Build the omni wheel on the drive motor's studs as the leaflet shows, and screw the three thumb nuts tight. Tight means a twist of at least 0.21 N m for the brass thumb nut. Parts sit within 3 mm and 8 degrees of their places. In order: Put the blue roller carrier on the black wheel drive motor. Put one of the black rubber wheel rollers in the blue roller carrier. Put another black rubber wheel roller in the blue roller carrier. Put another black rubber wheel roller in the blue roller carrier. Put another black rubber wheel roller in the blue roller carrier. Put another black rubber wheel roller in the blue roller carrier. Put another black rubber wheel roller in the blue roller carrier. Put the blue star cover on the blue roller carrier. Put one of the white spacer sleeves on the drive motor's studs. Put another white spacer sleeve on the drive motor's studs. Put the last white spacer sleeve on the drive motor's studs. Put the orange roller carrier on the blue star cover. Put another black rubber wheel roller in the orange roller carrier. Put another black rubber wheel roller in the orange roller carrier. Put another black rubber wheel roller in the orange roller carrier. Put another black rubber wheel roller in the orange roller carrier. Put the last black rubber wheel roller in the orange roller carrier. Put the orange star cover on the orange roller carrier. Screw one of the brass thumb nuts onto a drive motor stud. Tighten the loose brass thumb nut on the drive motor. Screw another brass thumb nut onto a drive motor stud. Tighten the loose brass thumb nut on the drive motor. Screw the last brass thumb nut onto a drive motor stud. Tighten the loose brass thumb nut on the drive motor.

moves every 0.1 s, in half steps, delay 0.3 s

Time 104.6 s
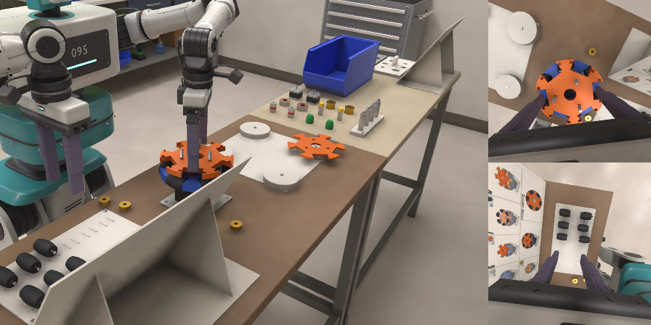C530 R426623436500600500416500555055e362576404 L483634495500600500495500400128e491562570

R510568478 L539494594501478502500
R514590472 L539496594503478501494
R513600470 L539498594502476499500e489508585
R512596468 L539498594502476499494e484510588
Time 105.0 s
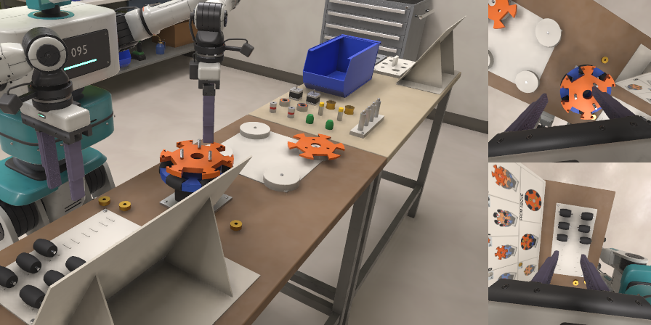C530 R427627435500600500416500555055e361578404 L489624511501600500508499400113e491557586

R511576476 L539496594501478502500e481516582
R509550485 L540498596501478502494
R503524492 L540498596502478499500
R501506497 L537498595502476499495
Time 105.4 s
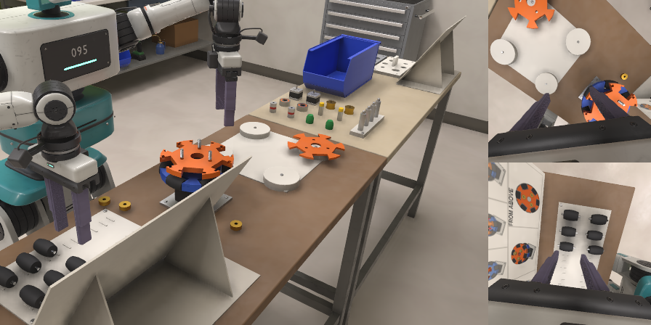C530 R430648428500600500416499555055e359585403 L498623532501600499526499403101e489560607

R500500500 L538498592502476499500
L536498589503478501497
L530498570503484501500
L520498546502488499500
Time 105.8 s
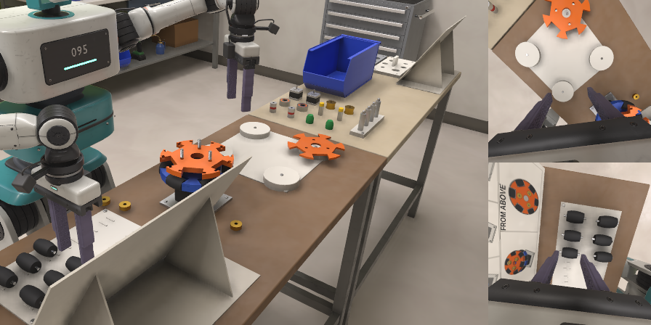C530 R431655426500600500416500555055e359587403 L507623553500600499543499410090e483566625

L510500524
hold
hold
L499500498
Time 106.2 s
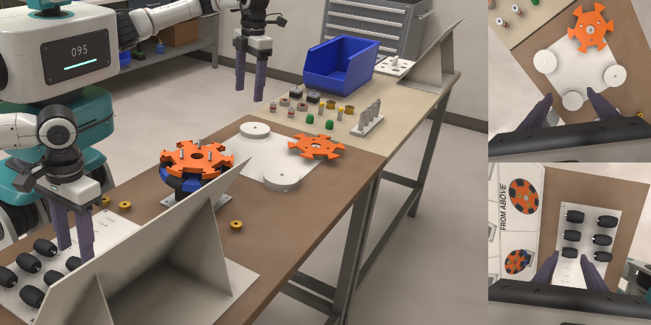C530 R431655426500600500416500555055e359588403 L513623569500600500555500416087e478571634

R500502500
R500512500
R500522500
R500528500
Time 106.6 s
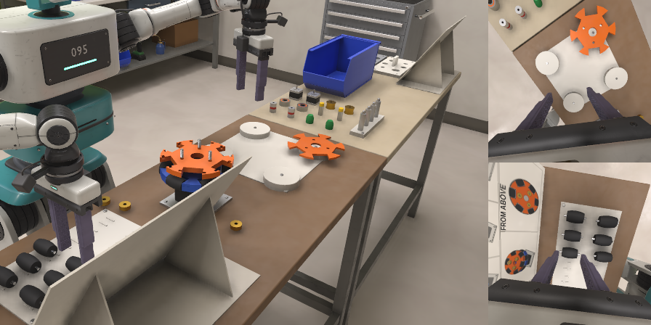C530 R431655426500600500416500555055e359587403 L514623570500600500555500417087e478571634

R500528500
R500516500
hold
hold
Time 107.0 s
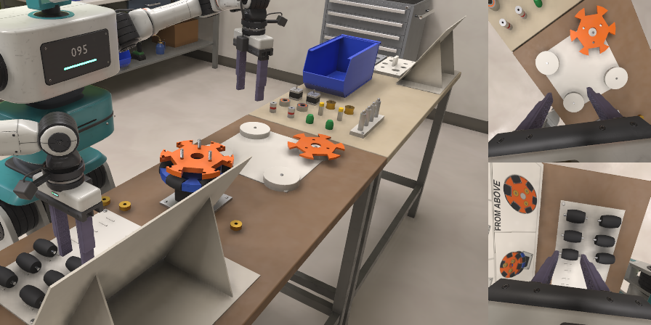C530 R431659426500600500416500555055e359589403 L514623570500600500555500416087e478571634

R500500500500500500479
hold
hold
hold
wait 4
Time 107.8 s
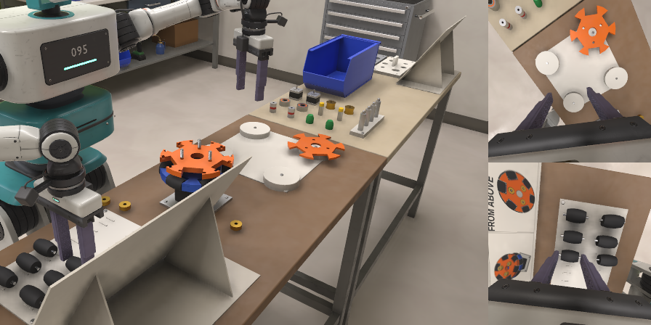C530 R431661426500600500416500555055e359590403 L514623570500600500555500416087e478571634

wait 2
R503482503
R509466511500502500500
R527456532500506500500e539482500
R544452551500510500500e563478505
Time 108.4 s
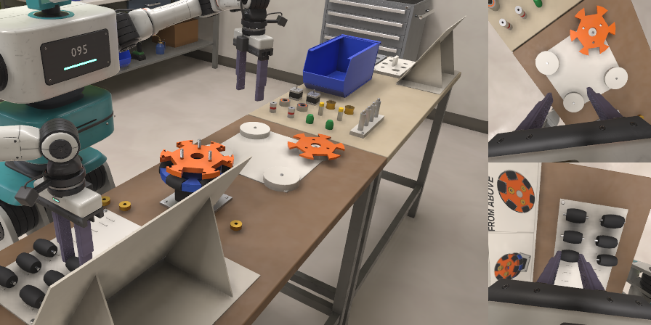C530 R431661426500600500416500555043e359590403 L514623570500600500555500416087e478571634

R555450561500512500500e578476510
R558450564500512500500 Le496496502
R559450566500512500500
R559450566500514500500
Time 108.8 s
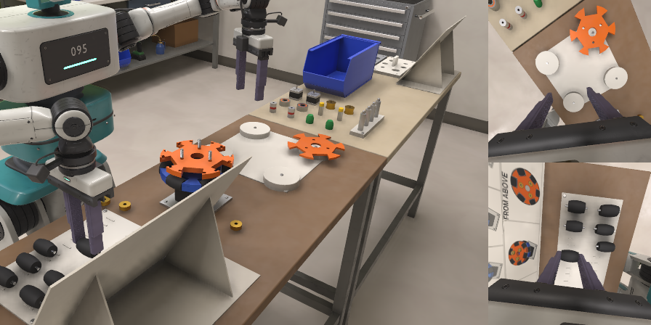C530 R437652432500600500419500558043e367586403 L514623570500600500555500416087e478571634

R559450566500514500500
R559450566502512499500
R557452567502512499500
R557452567499512498500
